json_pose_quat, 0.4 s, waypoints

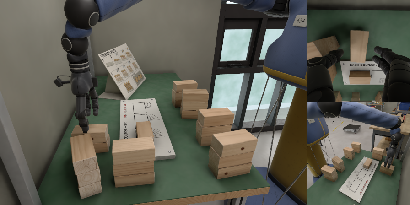R 992 -111 134, -1 0 -100, -23 -97 0, 86, tips 0 -55 177, 15 53 178, -15 53 179. Base. Camera 961 539 486, -29 -86 -43, -95 32 0
{"arm": {"position": [0.992, -0.111, 0.134], "rotation": [0.002, 0.993, -0.117, -0.003], "gripper": 0.086, "thumb": [0.000, -0.055, 0.177], "index": [0.015, 0.053, 0.178], "middle": [-0.015, 0.053, 0.179]}, "base": [0.000, 0.000, 0.000]}

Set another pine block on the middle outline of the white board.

{"arm": {"position": [0.993, -0.111, 0.122], "rotation": [0.002, 0.993, -0.118, -0.002], "gripper": 0.076, "thumb": [0.000, -0.050, 0.177], "index": [0.015, 0.048, 0.178], "middle": [-0.015, 0.048, 0.179]}}
